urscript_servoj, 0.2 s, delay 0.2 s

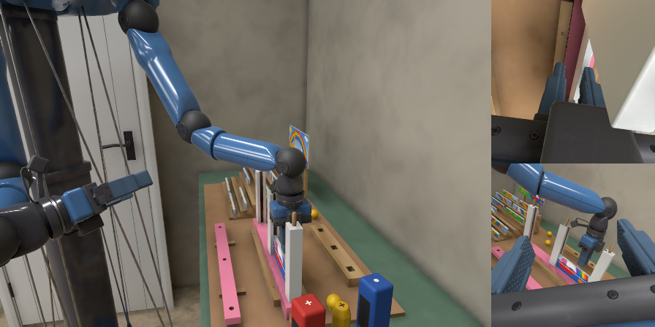R joints 26 -8 104 96 -104 69, 402 -136 374, 21 98 7, 85 -22 48, 94. L joints -6 27 59 0 -85 -45, 594 161 139, 1 0 -100, -77 -63 -1, 20. Torso joints 841. Base. Camera 873 -495 581, -50 81 -29, 86 52 -3
servoj([0.4606, -0.1331, 1.8146, 1.6707, -1.8116, 1.2034]) # right
rq_move(0) # right
servoj([-0.1044, 0.4784, 1.0267, 0.0021, -1.4921, -0.7813]) # left
rq_move(201) # left
set_torso([0.841])
set_base([0.000, 0.000, 0.0000])

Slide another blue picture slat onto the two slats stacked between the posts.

servoj([0.4630, -0.1365, 1.8196, 1.6717, -1.8137, 1.2041]) # right
servoj([0.0729, 0.5056, 1.1035, 0.0043, -1.5977, -0.9591]) # left
